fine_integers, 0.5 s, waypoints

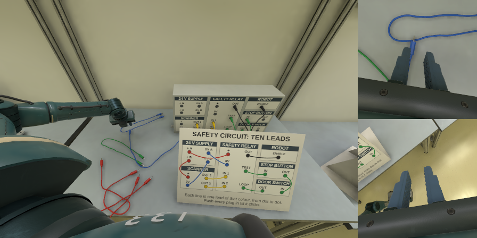R 337 -417 361, 42 0 -91, 1 -100 1, 22. L 466 540 86, 37 31 -88, 65 -76 0, 22. Base. Head 26 40. Camera 106 38 582, 69 34 -64, 44 -90 0
33682,-41684,36092,30638,170,6791,2230,46583,54007,8562,-27087,-10030,-6979,2229,0,0,0,4581,6989

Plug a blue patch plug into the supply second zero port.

33676,-41685,36090,30637,170,6790,2230,47244,55390,1493,-26928,-10123,-7037,2229,4,3,0,4569,6989
